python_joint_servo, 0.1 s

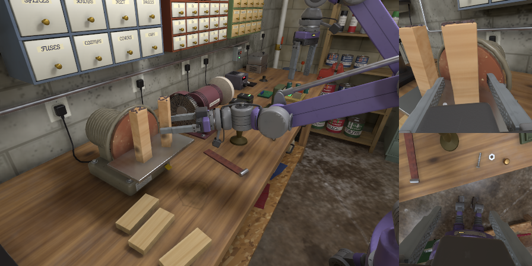R joints -33 30 37 -5 83 33, 407 71 332, 0 0 -100, 0 -100 0, 80. L joints 22 10 110 -85 30 92, 544 531 210, 61 78 -14, 79 -62 0, 70. Torso joints 270. Camera -43 828 543, 71 -51 -49, -58 -81 1
right.servo_j([-0.569, 0.521, 0.637, -0.082, 1.444, 0.573])
right.gripper.move(0.080)
left.servo_j([0.377, 0.182, 1.924, -1.480, 0.518, 1.614])
left.gripper.move(0.070)
torso.move(0.270)

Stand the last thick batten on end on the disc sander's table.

pass
